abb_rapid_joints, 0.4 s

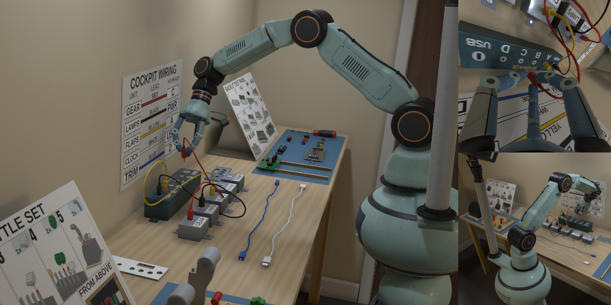R joints 10 46 74 38 64 -112, 621 24 155, 7 53 -84, 11 83 54, 18, tips 0 -25 147, 12 4 145, -12 4 145. Torso joints 319. Base. Camera 95 1558 636, 24 -93 -29, -96 -27 7
MoveAbsJ [10.4,46.0,73.7,37.9,63.6,-112.4], vmax, fine, tool0;
g_MoveTo 17.7;
Set_thumb [0.0,-25.1,146.9];
Set_index [12.2,4.3,145.4];
Set_middle [-11.8,3.9,145.1];
Set_torso [318.5];
Set_base [0.0,0.0,0.0];

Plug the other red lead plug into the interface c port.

MoveAbsJ [11.7,51.7,70.7,47.3,65.5,-119.9], vmax, fine, tool0;
g_MoveTo 2.6;
Set_index [1.8,3.0,141.0];
Set_middle [-1.2,3.7,141.0];
Set_base [-0.1,0.0,0.0];
